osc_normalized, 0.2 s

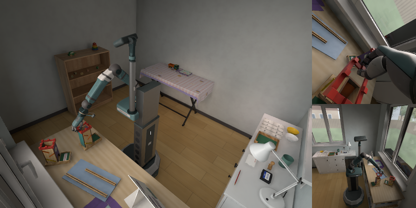R 139 589 261, 15 -4 -99, -7 100 -5, 9, tips 16 33 124, 21 57 125, 5 57 125. Base. Camera -951 1032 1284, 49 -66 -56, -77 -63 8

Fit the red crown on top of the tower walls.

[0.000, 0.000, 0.000, 0.000, 0.000, 0.000, 1.00, 0.000, 0.000, 0.000, 0.000, 0.000, 0.000, 0.000, 0.000, 0.000, 0.055, 0.000, 0.000]
